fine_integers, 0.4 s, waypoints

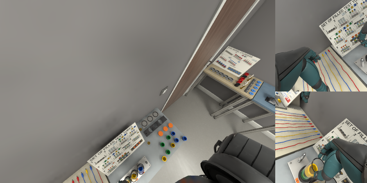R 109 140 152, 0 0 -100, 87 50 0, 42, tips 15 17 125, 24 73 126, 6 74 125, -10 42 56. L 82 368 243, 0 0 -100, -100 2 0, 96, tips 15 12 123, 21 -106 124, 4 -106 125, -13 -107 122. Base. Camera 217 -43 1058, 45 -34 -83, -60 -80 0
10948,14009,15229,15686,27156,-34,4163,1474,1689,12460,2398,7323,12583,580,7381,12519,-983,4193,5575,8216,36772,24315,21972,-22396,8,9600,1504,1199,12309,2110,-10567,12423,395,-10621,12529,-1255,-10689,12155,0,0,0

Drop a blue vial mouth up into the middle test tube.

11472,-774,16775,18997,24955,-68,4989,1478,1467,12460,2395,7922,12530,581,7842,12513,-979,4028,6550,8209,36743,24314,21970,-22395,11,9600,1502,1195,12310,2112,-10562,12425,395,-10616,12531,-1257,-10689,12154,3,-1,-4
